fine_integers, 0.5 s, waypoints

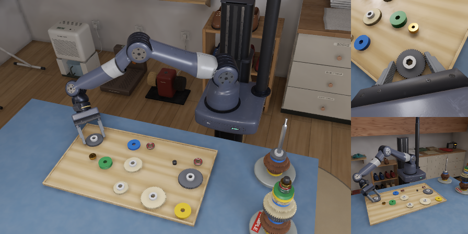R 425 -464 24, 50 50 -71, 71 -71 1, 74. Base. Camera 1192 248 1017, -67 -29 -68, -34 94 -6
42491,-46406,2374,-24566,-10243,-10220,7379,0,0,0

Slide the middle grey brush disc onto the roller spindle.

41880,-41460,9026,-24319,-10667,-10083,6376,7,-3,0
